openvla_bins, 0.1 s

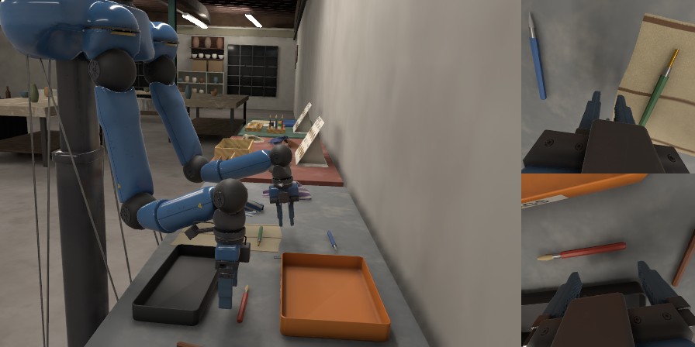R -73 266 1009, -4 97 22, -5 22 -97, 94. L 85 160 1489, 9 97 22, -99 8 6, 26. Base. Camera 1342, 4 -97 -22

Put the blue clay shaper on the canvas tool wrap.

128 128 128 128 128 128 255 146 129 127 128 128 128 70 128 128 128
